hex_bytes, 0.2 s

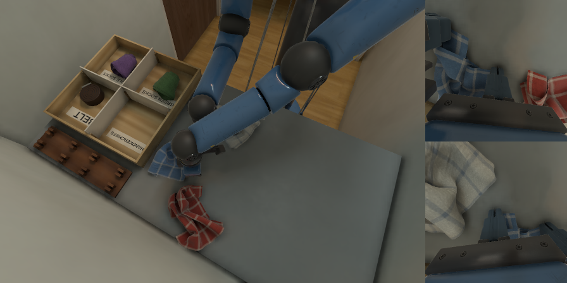R -32 717 285, 8 100 -5, -7 -4 -100, 2. L -90 718 190, -1 100 0, 6 0 -100, 2. Base. Camera 731, -4 93 37, 100 4 0

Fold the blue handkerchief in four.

7FA7FB7E4800800800F788017FD7E7800800800FFF800800800
